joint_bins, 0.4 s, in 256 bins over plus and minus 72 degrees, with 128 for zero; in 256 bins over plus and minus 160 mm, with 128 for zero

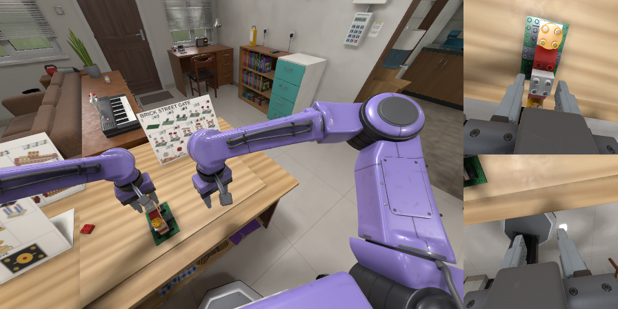R joints 122 28 74 115 -36 -94 87, 380 -34 241, 0 0 -100, 37 -93 0, 45. L joints 136 39 37 113 -42 -73 92, 461 199 167, -1 0 -100, 37 -93 0, 45. Torso joints 713. Base. Camera 130 -20 672, 69 -18 -70, -25 -97 0

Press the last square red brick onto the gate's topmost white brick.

128 128 128 128 128 128 128 123 142 144 114 122 133 115 137 121 128 128 128 128
